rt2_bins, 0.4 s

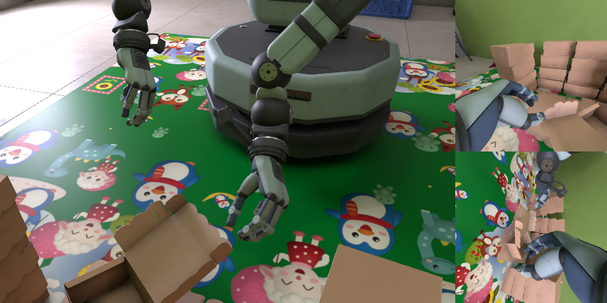R 521 -224 247, 34 -30 -89, 57 82 -6, 22, tips 13 22 105, 20 56 105, 5 57 105, -8 34 55. L 653 26 168, 61 -42 -67, -61 -79 -7, 22, tips 12 -22 104, 19 -56 105, 5 -56 105, -9 -34 53. Camera 1069 148 590, -79 -27 -55, -32 95 0

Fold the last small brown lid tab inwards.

0 128 128 128 128 128 128 185 128 128 128 128 128 128 128 128 128 128 128 128 85 145 174 128 128 128 186 128 128 128 128 128 128 128 128 128 128 128 128
